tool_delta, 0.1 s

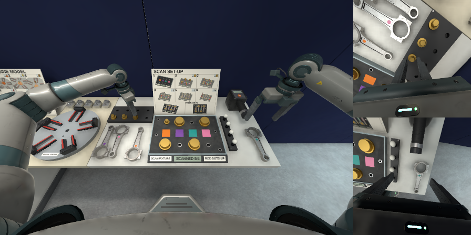R 417 449 372, 0 100 0, 100 0 0, 128. L -274 545 501, 0 100 0, -64 0 77, 34. Base. Head 0 50. Camera 603, 0 77 64, 100 0 0

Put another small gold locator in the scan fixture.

R500500500 L500500503500500500500 B500500500 E499500
